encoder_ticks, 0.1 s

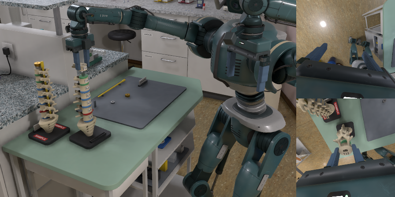R joints 108 32 -96 51 -81 102 83, 594 -300 1148, 1 -1 -100, -90 -44 -1, 39. L joints -2 124 32 107 -47 104 -147, 323 334 1261, 0 0 -100, 0 -100 0, 110. Torso joints 428. Base. Camera 954 999 1639, -40 -80 -44, -89 46 -2
3279,2413,960,2633,1121,3213,2995,39,2027,3462,2417,3265,1510,3226,376,110,428,0,0,2048

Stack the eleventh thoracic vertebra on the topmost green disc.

3264,2424,959,2654,1118,3196,3004,35,2028,3462,2417,3265,1510,3226,376,110,428,0,0,2048
